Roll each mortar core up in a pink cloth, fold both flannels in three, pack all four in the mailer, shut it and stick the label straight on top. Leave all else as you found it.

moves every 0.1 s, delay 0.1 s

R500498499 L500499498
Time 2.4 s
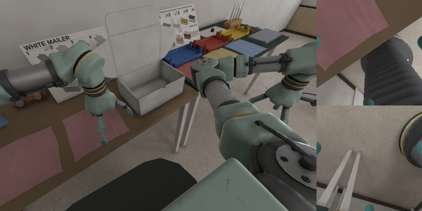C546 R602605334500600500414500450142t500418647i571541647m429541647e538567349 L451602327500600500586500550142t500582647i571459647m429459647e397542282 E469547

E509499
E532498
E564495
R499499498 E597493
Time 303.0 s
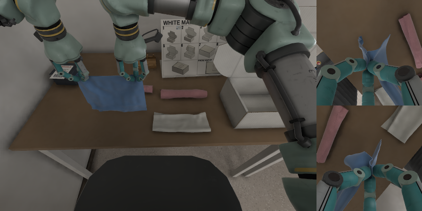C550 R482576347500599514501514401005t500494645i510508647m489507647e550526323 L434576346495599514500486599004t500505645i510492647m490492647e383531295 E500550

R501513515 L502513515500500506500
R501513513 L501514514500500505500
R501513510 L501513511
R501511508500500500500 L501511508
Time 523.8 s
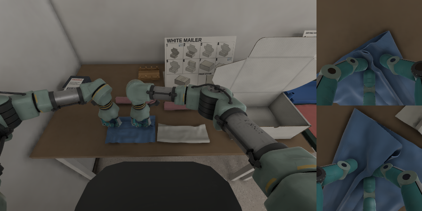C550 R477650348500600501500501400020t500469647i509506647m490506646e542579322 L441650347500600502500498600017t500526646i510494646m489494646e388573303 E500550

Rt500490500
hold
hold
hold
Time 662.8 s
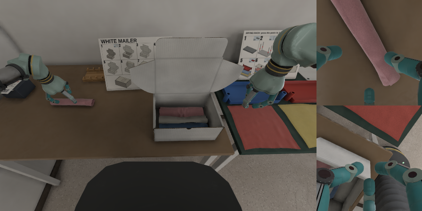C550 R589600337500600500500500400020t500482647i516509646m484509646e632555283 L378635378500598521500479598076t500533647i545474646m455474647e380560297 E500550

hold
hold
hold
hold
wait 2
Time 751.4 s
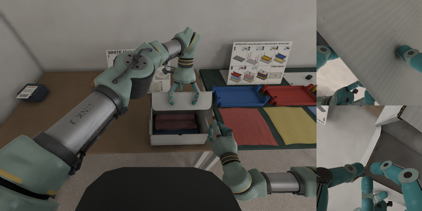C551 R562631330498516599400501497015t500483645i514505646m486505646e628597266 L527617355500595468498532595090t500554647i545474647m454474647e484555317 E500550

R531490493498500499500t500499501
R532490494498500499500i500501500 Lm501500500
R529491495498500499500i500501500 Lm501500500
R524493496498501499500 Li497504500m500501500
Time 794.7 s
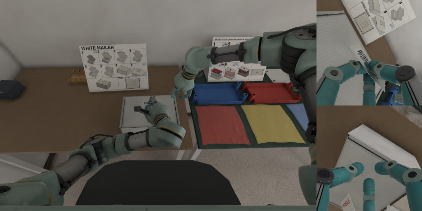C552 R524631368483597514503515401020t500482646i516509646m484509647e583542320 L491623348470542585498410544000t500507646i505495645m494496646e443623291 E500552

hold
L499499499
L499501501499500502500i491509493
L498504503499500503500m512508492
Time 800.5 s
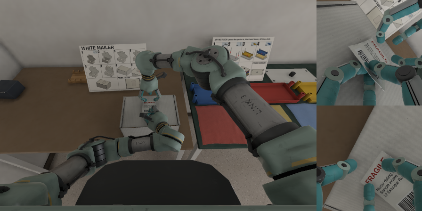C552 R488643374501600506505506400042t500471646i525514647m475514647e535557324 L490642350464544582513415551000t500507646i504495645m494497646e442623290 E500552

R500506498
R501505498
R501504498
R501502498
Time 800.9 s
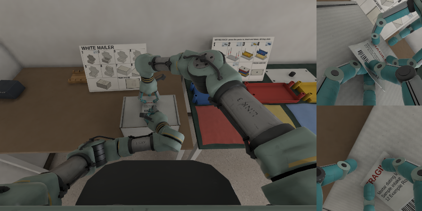C552 R487645374501600507505507400042t500471646i525514647m475514647e533560323 L490642350464544582513415551000t500507646i504495645m493497646e442623290 E500552

hold
hold
R501499498
hold
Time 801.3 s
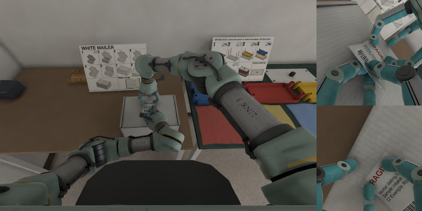C552 R487646374501600507505507400042t500471646i525514647m475514647e533560323 L490642350464544582513415551000t500507646i504495645m494497646e442623290 E500552

hold
hold
hold
R502498497
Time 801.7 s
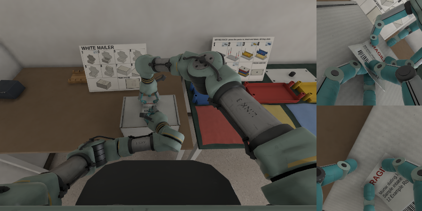C552 R487646374501600507505507400042t500471646i525514647m475514647e533561323 L490642350464544582513415551000t500507646i504495645m493497646e442623290 E500552

R503498497
hold
hold
hold
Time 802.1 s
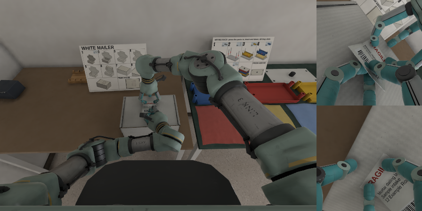C552 R488646374501600507505507400042t500471646i525514647m475514647e534560323 L490642350464544582513415551000t500507646i504495645m493497646e442623290 E500552

Lt500490495i490508493m513507492
Lt500495498i495504497m506504497
Lt500501500i501500500m499500500
Lt500501500i501499500m499499500
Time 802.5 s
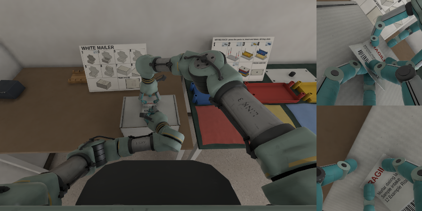C552 R488646374501600507505507400042t500471646i525514647m475514647e534560323 L490642350464544582513415551000t500508647i505495645m493496646e442623290 E500552

Lt500502500i502499500m498499500
Lt500503500i503499500m497498500
Lt500507499i506498500m493496499
Lt500506500i506498501m493495500
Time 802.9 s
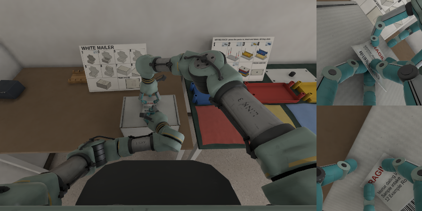C552 R488646374501600507505507400042t500471646i525514647m475514647e534560323 L490642350464544582513415551005t500511647i508493646m491495646e442623290 E500552

Li506499501m493496500
Lm495497501
Lt500501500
L502499497
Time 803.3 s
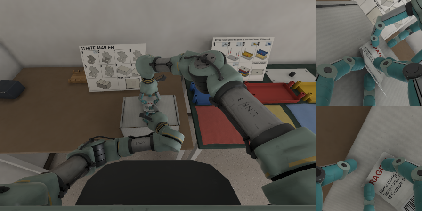C552 R488646374501600507505507400042t500471646i525514647m475514647e534560323 L490642350464544582513415551018t500516647i514492646m483491646e442623290 E500552

L503499495
L505498491m500500501
L505498487m501500500
L505497484
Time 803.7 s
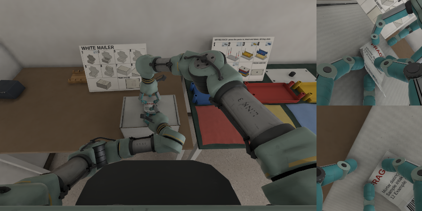C552 R488646374501600507505507400042t500471646i525514647m475514647e534560323 L491642348464544582513415551020t500517646i514492647m482490647e443624289 E500552

L504497483m502501500
L502497483m502501500
L500497482m502501500e503511483
L492495480500501499500m502501500e493513478
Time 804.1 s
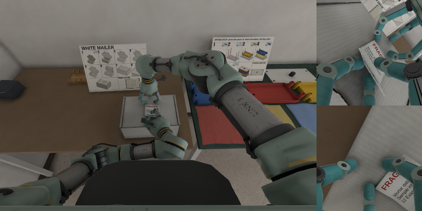C552 R488646374501600507505507400042t500471646i525514647m475514647e534560323 L492642343464544583513415551018t500517646i514492647m484491647e445627285 E500552

L482491477501504498500e479514475
L471487478501506496500e463508481
L465485481501508495500e452501489
L459485487500509494500e440490498
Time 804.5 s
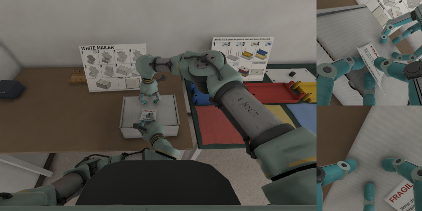C552 R488646374501600507505507400042t500471646i525514647m475514647e534560323 L485639335470544584513414550017t500517646i514492647m486492647e439632276 E500552

L454486492500511494500
L449486496500511495500
L446487498499511495500
L445488500499511496500
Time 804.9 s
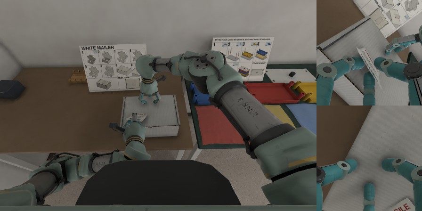C552 R488646374501600507505507400042t500471646i525514647m475514647e534560323 L469635333484546587513413548017t500517646i514492647m486492647e415627276 E500552

L446489501499511496500
L452490501499510496500
L461492501499508497500
L475494500499506498500m499500499
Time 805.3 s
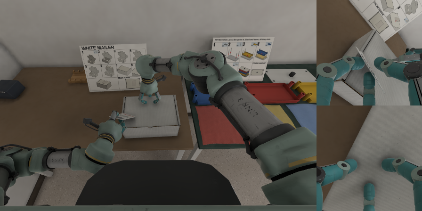C552 R488646374501600507505507400042t500471646i525514647m475514647e534560323 L451631334498548588514413547017t500517646i514492647m486492647e386607276 E500552

hold
hold
hold
hold
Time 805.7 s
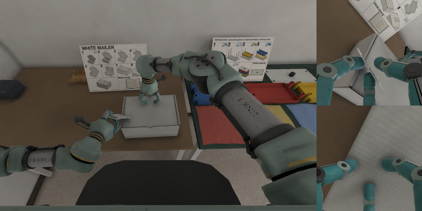C552 R488646374501600507505507400042t500471646i525514647m475514647e535560323 L447631334502548588515413547018t500517646i514492647m485492646e377597273 E500552

Lm500500501
L500499499
R501497498 Lt500495500i496502500m503501500
R502494498 Lm504502500
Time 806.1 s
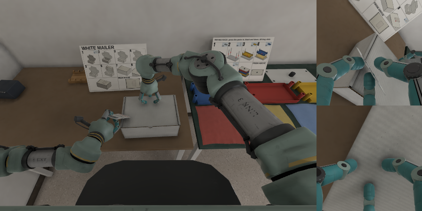C552 R488646374501600507505507400042t500471646i525514647m475514647e534560323 L446631334502548588515413548018t500517646i514492647m485492647e377597273 E500552

R503490499 Lt500495500i496503500m504502500
R504485499 Lt500495500i496503500m504502500
R507481498 Lt500495500i496503500m504503500
R515478497501500502500 Lt500495500i495503500m505503500
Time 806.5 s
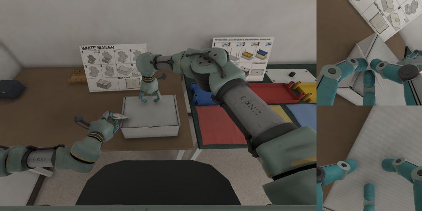C552 R489643374501600507505507400042t500471646i525514647m475514647e536558324 L446631334502548587515413548006t500510647i510495647m489494647e377597273 E500552

R523478496501500503500 Lt500501500i499500500m505503500
R532480495502500504500e541476505 Lt500501499i500500499m506504499e499499501
R537483492501500505500e546478503 Lt500495498i495503497m503503498e500497504
R541487491502500506500e550482501 Lt500492497i492505496m503503497
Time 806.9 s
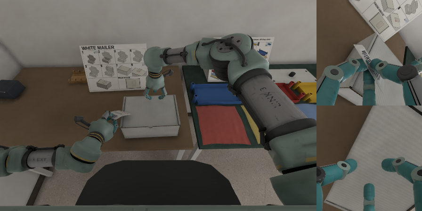C552 R497636373497600509505509400042t500471646i525514647m475514647e546551326 L447631334502548588515413548002t500510647i508495647m494496648e377597273 E500552

R541489491502500507500e553489498 Lm503502497
R542491492502500507500e552491495 Li494505497
R540493492502500507500 Lm504503497
R535495493501500505500 Li495506497m504504497
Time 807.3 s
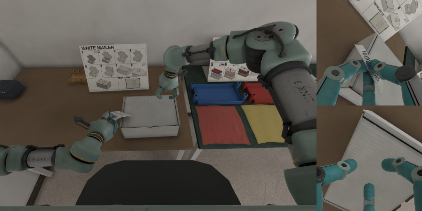C552 R511633371489599511504512401042t500471646i525514647m475514647e565544325 L446631334502548587515413548000t500508647i506495647m493495647e376596274 E500552

R526497493501500504500 L501498499
R515498496
hold
hold
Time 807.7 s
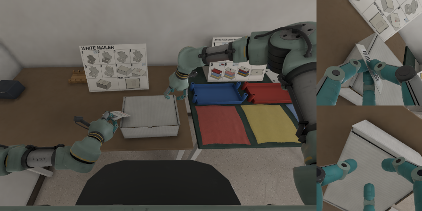C552 R519632369485598513503513401042t500471646i525514647m475514647e577543322 L446631334502548587515413548000t500508647i506496647m493495647e376596274 E500552

hold
hold
hold
R501498498 L502499499
L503499499m503504498
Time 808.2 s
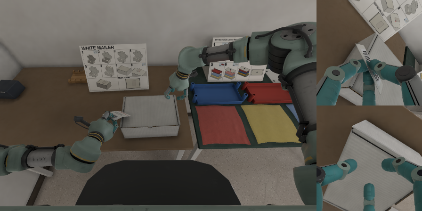C552 R519632369485598512503513401042t500471646i525514647m475514647e578543322 L446631334502548588515413548000t500508647i506496647m493495647e376596274 E500552

hold
hold
hold
L505497501501498501500
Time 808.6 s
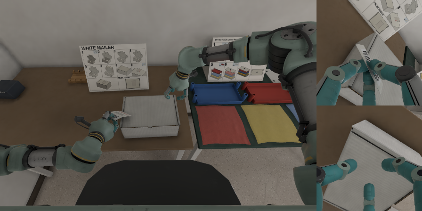C552 R519632369485598512503513401042t500471646i525514647m475514647e578543322 L447631334502548588515413548000t500508647i506496647m493496647e376597274 E500552

L511494502501495501500
L519491505500492502500
L525490507500490502500
L529490509500489503500
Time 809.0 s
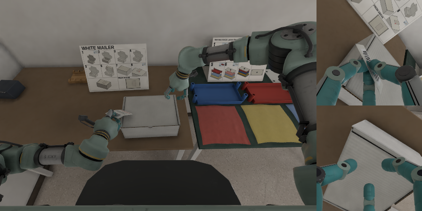C552 R519632369485598512503513401042t500471646i525514647m475514647e578543322 L450629336496548588513413548000t500508647i506496647m493496647e382602277 E500552

L530491509501488503500
L530493510501488503500i497506497m502504498
L529495510501488503500
L529497510501489502500
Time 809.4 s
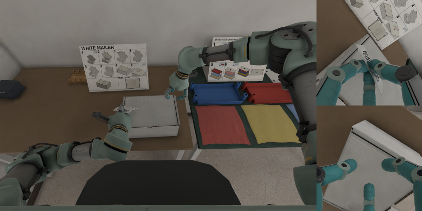C552 R519632369485598512503513401042t500471646i525514647m475514647e578543322 L460627339482547586510414549000t500508647i506496647m493496647e401616281 E500552

L529498510501489502500
L529499511501489502500
L529500512500490503500
L528501512500490503500e554511501
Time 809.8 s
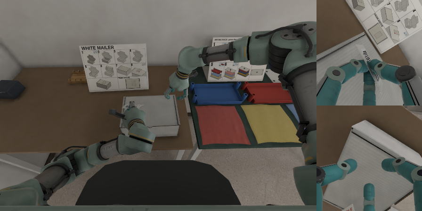C552 R519632369485598512503513401042t500471646i525514647m475514647e578543322 L470626344469546583505413550000t500508647i506496647m493496647e423626282 E500552

L528502512501490502500e552508499
L528503511501491502500e550505499
L527503512501491502500e546500502
L527505512501492502500e542496505
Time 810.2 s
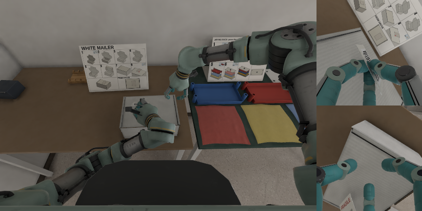C552 R519632369485598512503513401042t500471646i525514647m475514647e577543322 L479628348458545579502413550000t500508647i506496647m493496647e442630281 E500552

L525506512501492502500
L521506510500494501500
L516505508500496501500
L509503504500498500500
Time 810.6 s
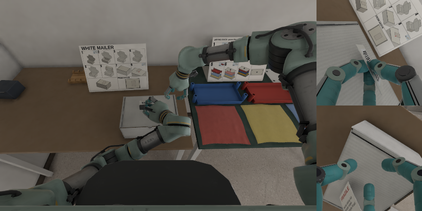C552 R522633373485598512503513401042t500471646i525514647m475514647e580544326 L490631356450543575499413550000t500508647i506496647m493496647e458629286 E500552

hold
hold
hold
L499498499
hold
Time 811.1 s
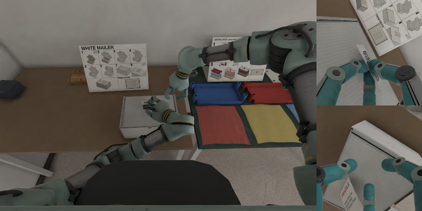C552 R521633373485598512503513401042t500471646i525514647m475514647e580544326 L492632357449543574499413550000t500508647i506496647m493496647e461628287 E500552

L498498500
hold
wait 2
L498499498
L498499498501501499500
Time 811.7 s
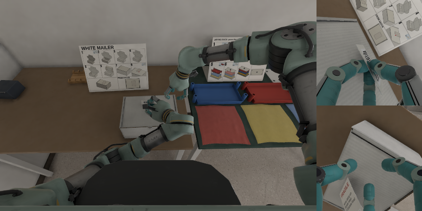C552 R522633373485598512503513401042t500471646i525514647m475514647e580544326 L492632357449543574499413550000t500508647i506496647m493496647e461628287 E500552

L498500498502502498500
R498499499 L498500498502503497500
R494499500500500499500 L498501499502504497500
R489499501499500497500 L498502499502504497500
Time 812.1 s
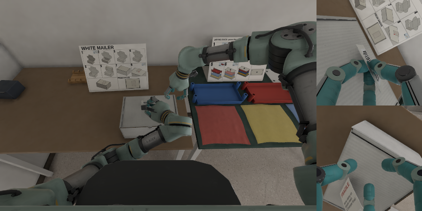C552 R521633373485598512503513401042t500471646i525514647m475514647e580544326 L492632357452543576498412548000t500508647i506496647m493496647e459629287 E500552

R482500504498500495500 L498505499
R476501506498500494500 L499507498
R472502506498500493500 L499507498501500499500
R471503506498500493500 L499508497
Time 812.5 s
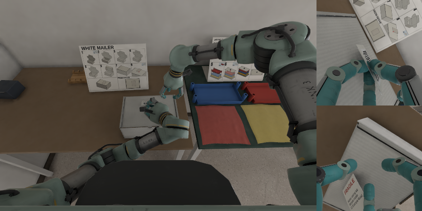C552 R515633375490599510504511401042t500471646i525514647m475514647e572545328 L492634357455543578497412547000t500508647i506496647m493496647e455629287 E500552

R471503505498500494500 L499507495
R472504505499500494500 L499506494
R473505503499500495500e457512500 L500506493
R473506502 L500506493
